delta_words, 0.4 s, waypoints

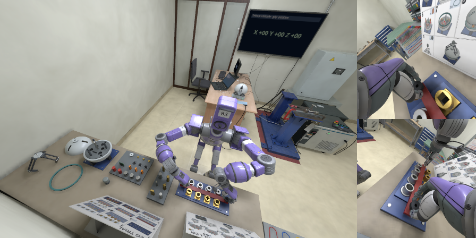R 85 939 429, 0 100 0, 93 0 -38, 22, tips 15 28 124, 24 64 126, 5 64 125, -10 43 56. L 376 938 329, 0 100 0, -88 0 48, 22, tips 15 -29 124, 24 -66 125, 6 -66 125, -10 -43 56. Base. Camera 1000, 3 63 78, 100 -6 0

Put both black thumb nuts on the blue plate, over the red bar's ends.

R down 4 tipaway 0 close 15t500519494i498489497m501491496r500500500 L left 1 down 4 away 1 close 15t502482494i498510497m500508497r500500500 B500500500
